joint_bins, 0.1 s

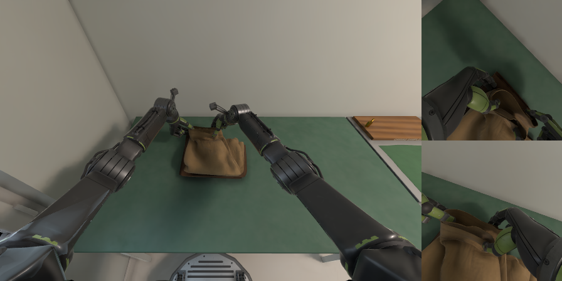R joints 57 1 -40 39 41 -52 29, 678 -16 834, -11 42 -90, 99 0 -12, 41, tips 15 19 124, 24 75 125, 6 75 125, -10 40 66, -21 39 60. L joints 59 9 -40 42 40 -72 99, 677 105 839, 13 -71 -69, -33 -69 64, 29, tips 15 -25 124, 24 -69 125, 6 -69 125, -10 -40 66, -21 -39 59. Torso joints 440. Base. Head 0 48. Camera 104 0 1407, 67 0 -75, 0 -100 0

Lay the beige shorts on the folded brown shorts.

129 127 128 125 129 129 126 84 128 128 128 128 128 128 128 128 128 128 128 128 129 128 127 129 127 128 126 128 129 127 78 128 128 128 128 128 128 128 128 128 128 128 128 128 128 128 128 128 128 128 128 128
